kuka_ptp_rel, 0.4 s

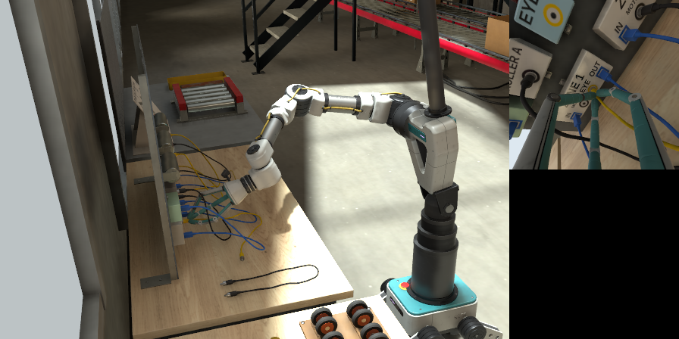R joints 114 14 -112 75 -143 54 90, 909 0 95, 92 0 -40, -40 0 -92, 2, tips 0 -2 197, 9 6 199, -7 6 200. Torso joints 210. Base. Camera 1006 1561 986, -18 -88 -43, -97 23 -7

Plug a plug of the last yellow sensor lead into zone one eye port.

GRIP(0.0)
